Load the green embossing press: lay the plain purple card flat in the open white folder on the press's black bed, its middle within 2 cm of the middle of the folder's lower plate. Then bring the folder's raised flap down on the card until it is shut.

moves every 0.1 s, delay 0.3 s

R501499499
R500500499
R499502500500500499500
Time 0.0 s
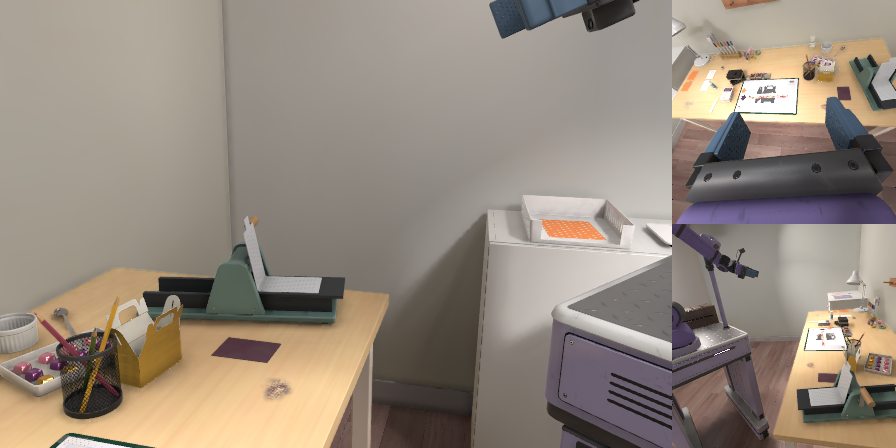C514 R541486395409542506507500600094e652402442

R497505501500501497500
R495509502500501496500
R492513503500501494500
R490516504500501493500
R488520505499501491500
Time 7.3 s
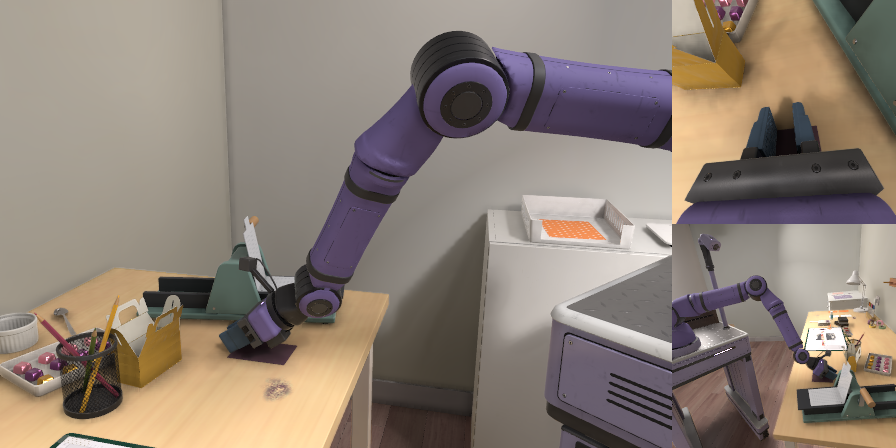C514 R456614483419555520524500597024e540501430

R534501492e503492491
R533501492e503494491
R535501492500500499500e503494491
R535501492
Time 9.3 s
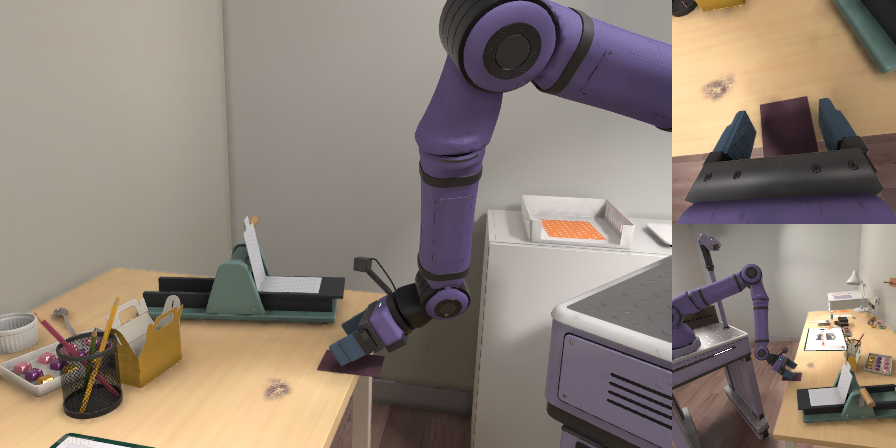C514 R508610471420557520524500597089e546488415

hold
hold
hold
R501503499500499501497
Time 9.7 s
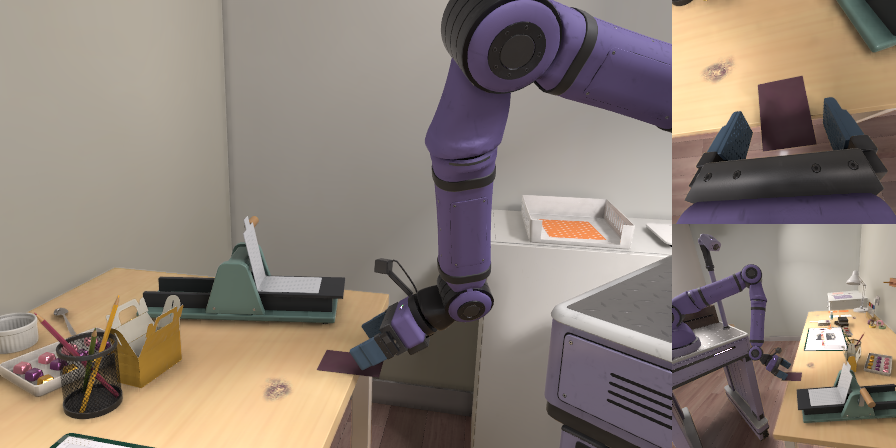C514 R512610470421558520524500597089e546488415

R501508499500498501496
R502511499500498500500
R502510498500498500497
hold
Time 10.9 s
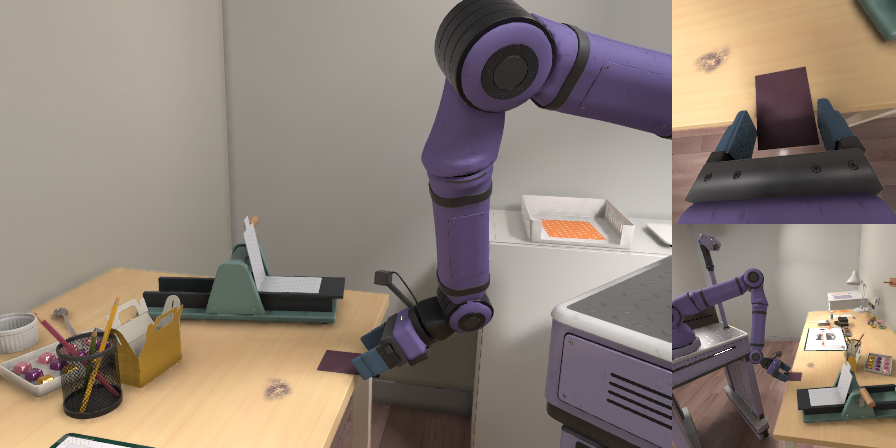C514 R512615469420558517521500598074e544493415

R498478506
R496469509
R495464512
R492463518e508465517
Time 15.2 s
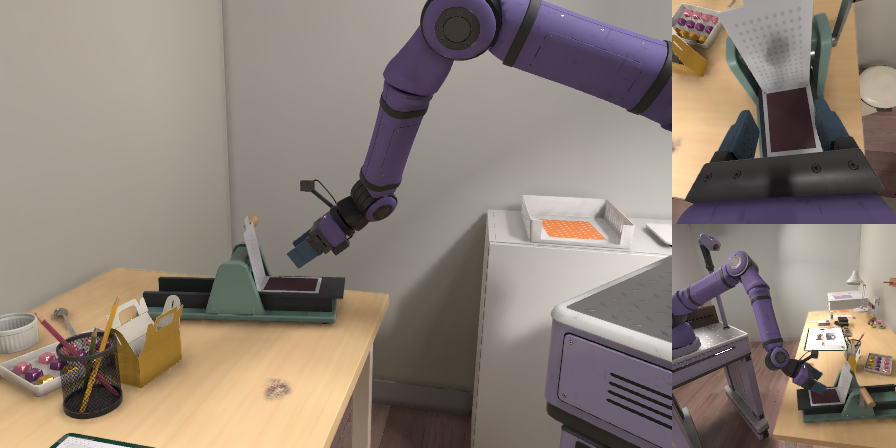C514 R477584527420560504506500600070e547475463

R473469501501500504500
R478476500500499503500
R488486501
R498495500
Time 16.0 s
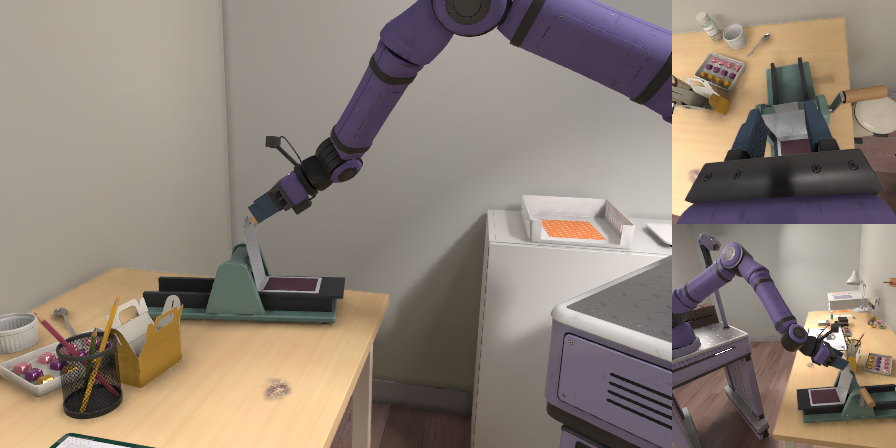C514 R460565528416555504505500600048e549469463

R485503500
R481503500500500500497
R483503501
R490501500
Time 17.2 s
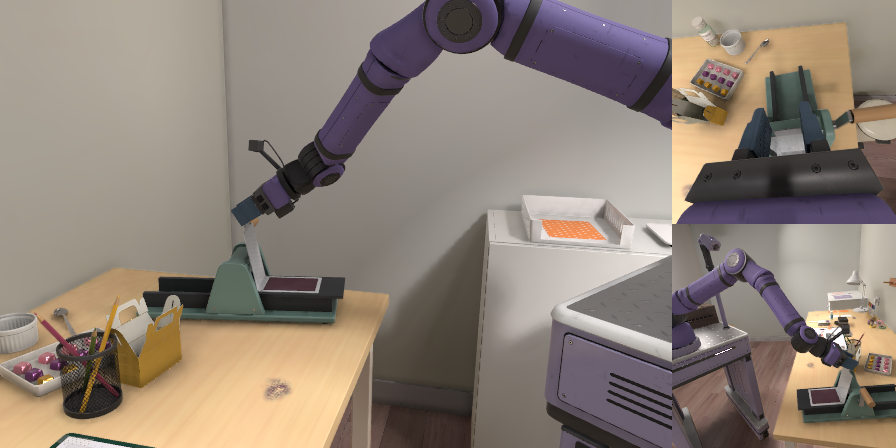C514 R452567529416554505506500600037e547475465

hold
hold
R501498499500500500496
R501498499500500500509
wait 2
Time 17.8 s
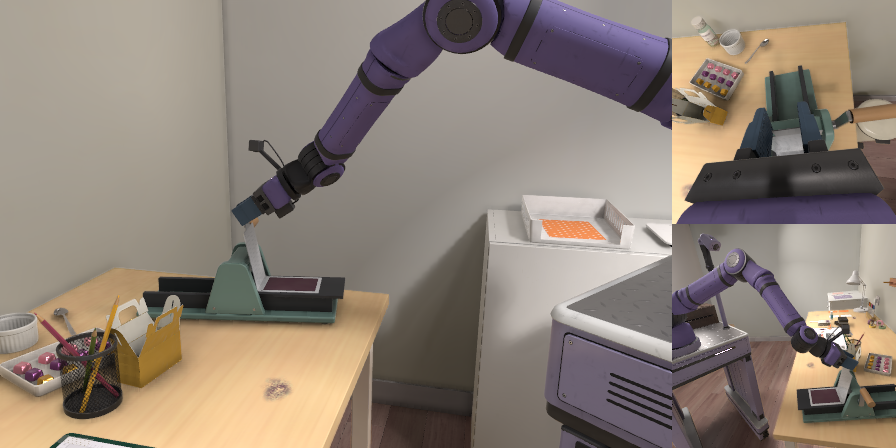C514 R452567529416554505506499600034e547475465

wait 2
R510497498
R521496498499500500500
R530498497499500499509
R535501497
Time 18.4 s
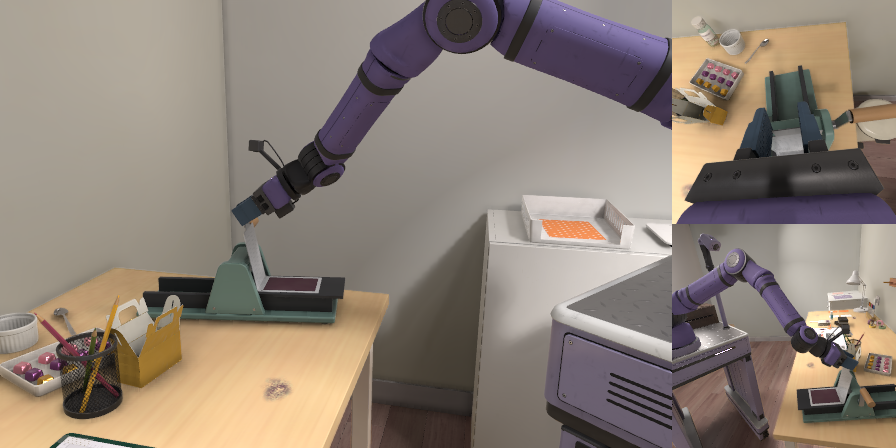C514 R452567529416554505506499600034e547474464

R538505497500500498500
R536509497
R535514498499500498500
R533517498
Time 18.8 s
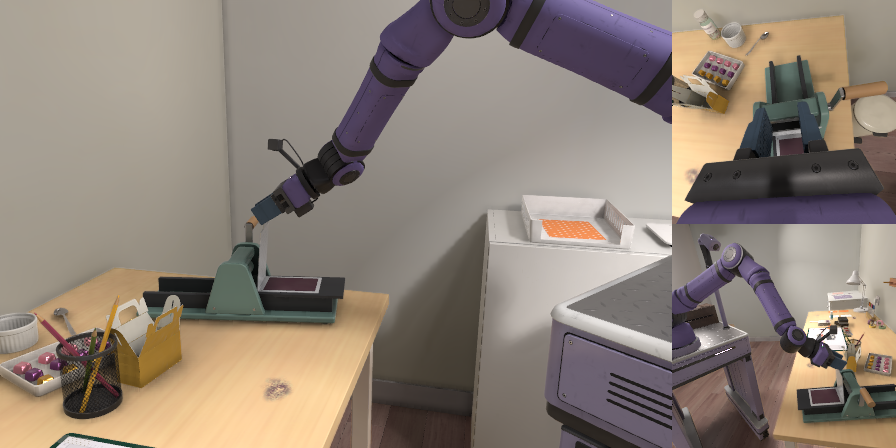C514 R466567528416555505505499600034e550468463

R531522498
R529525498500500498500
R525528498
R522530499e491521502
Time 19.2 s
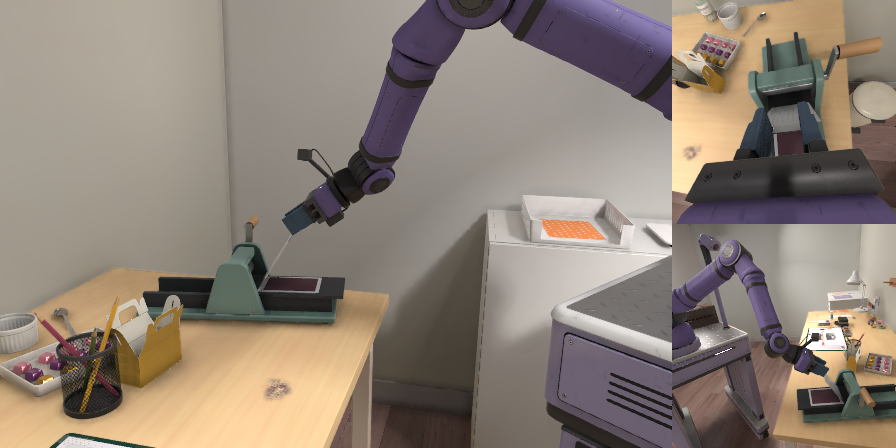C514 R480574527418556504505500600034e550468463

R518532499499500499500
R515533499499500498500
R510526499
R506518499
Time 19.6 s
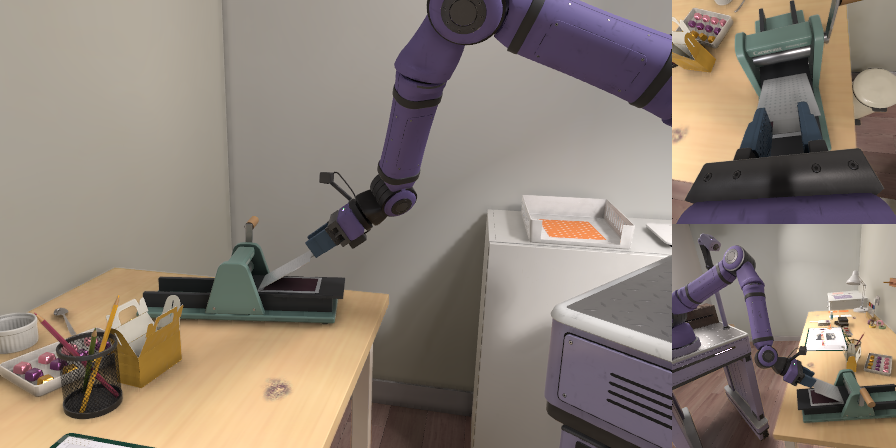C514 R490587527419558505505500600034e546476464

R505513499500500499500
R504510499
R503505499
hold
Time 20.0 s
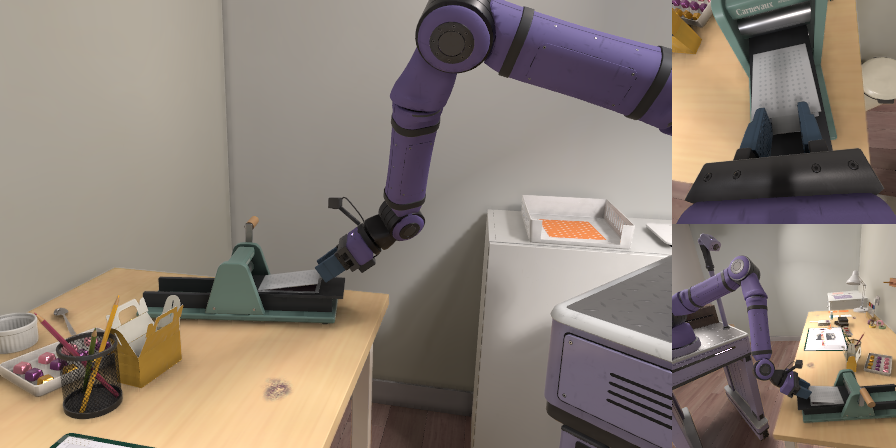C514 R493598527419559504505500600034e544484465

hold
R502499500500500499514
hold
hold
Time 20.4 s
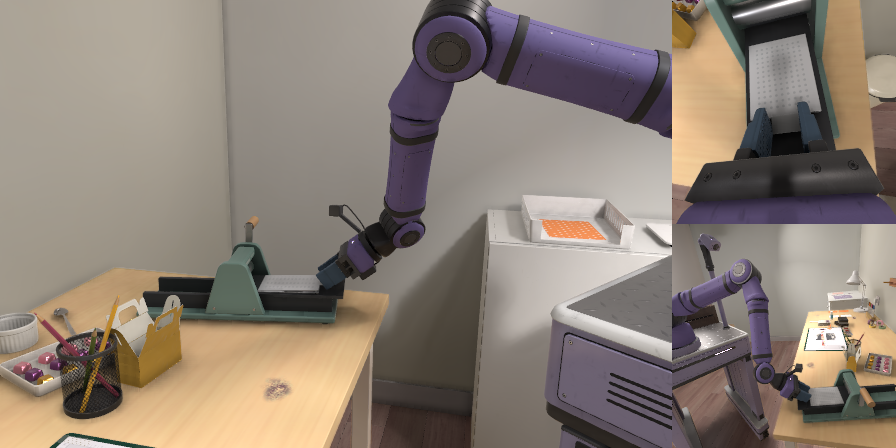C514 R494600527419559505505500600034e544485465

R501498499
R503491499500500500513
R507478499
R514467499500500500517
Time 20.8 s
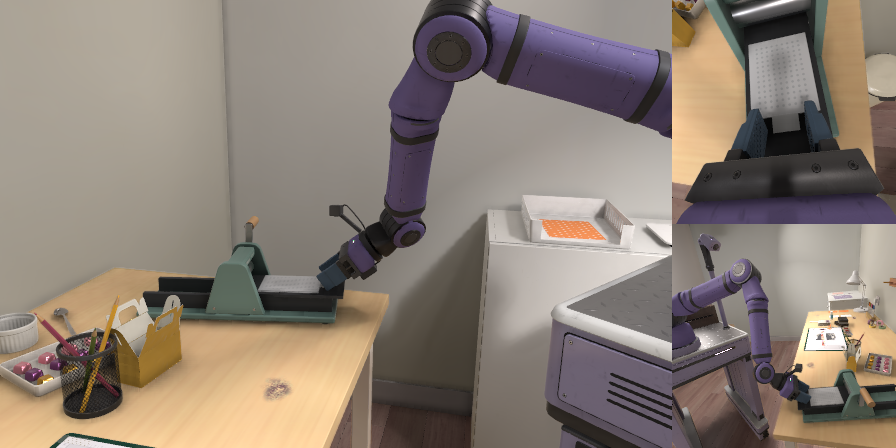C514 R494600526420560505505500600048e544485465

R521461499
R527459499500500500516
R530458499
R524468499
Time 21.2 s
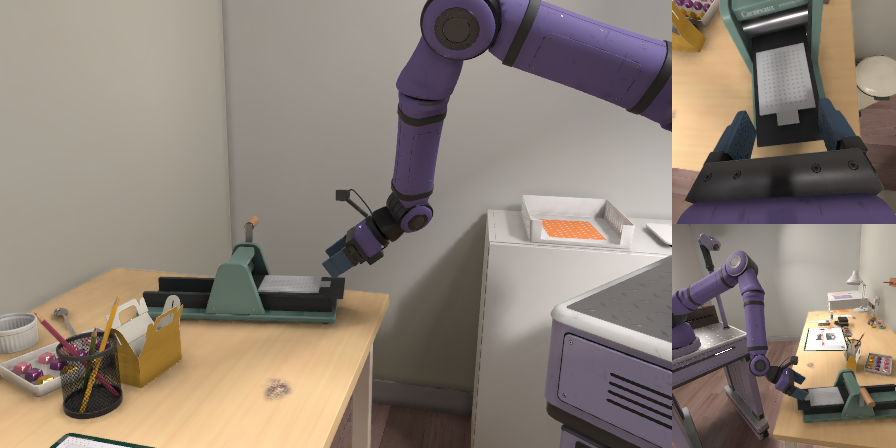C514 R500588526420560505506500600078e548473464

R511485500
R502496499
R500499499
hold
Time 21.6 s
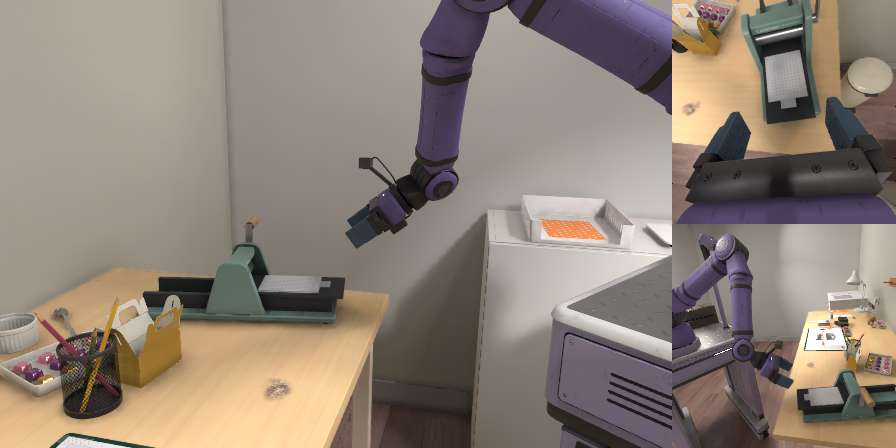C514 R509575526420560505506500600094e554461463

R501499500
hold
hold
hold
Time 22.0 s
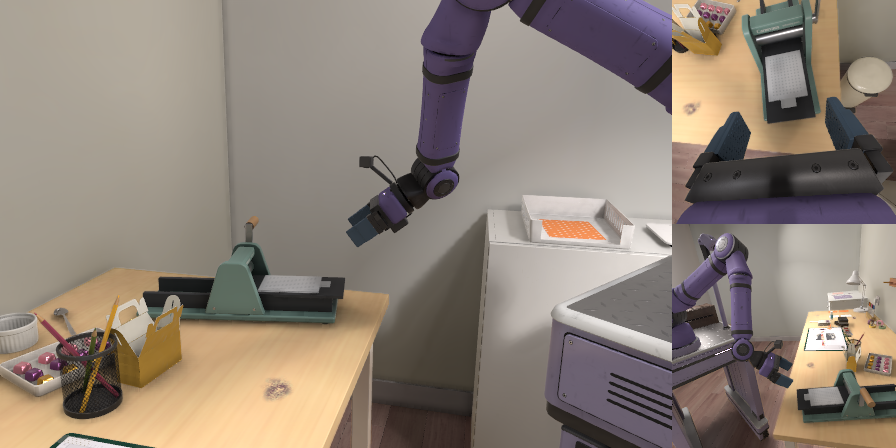C514 R509575526420560505506500600094e554461463

hold
hold
hold
hold
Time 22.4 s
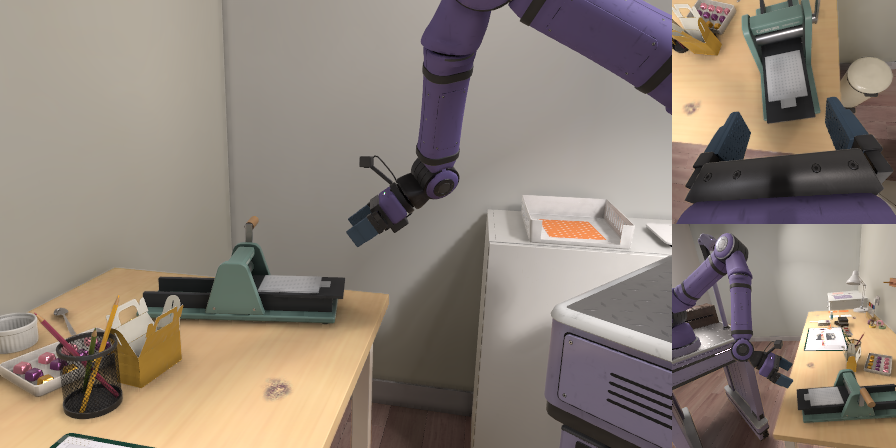C514 R509575526420560505506500600094e554461463

done
